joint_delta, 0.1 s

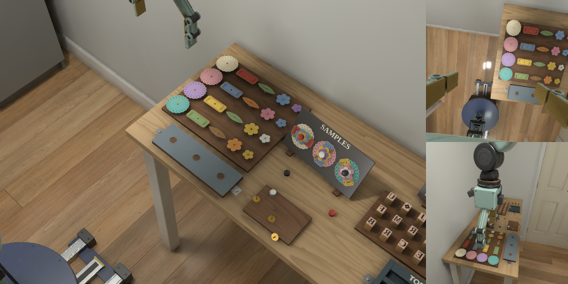R joints 9 34 108 0 38 -9, 748 -115 266, 0 0 -100, 0 -100 0, 176. Torso joints 207. Base. Camera 76 -902 1185, 43 40 -81, 67 -74 -1

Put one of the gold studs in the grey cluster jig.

R516499503500499479460 B500500500
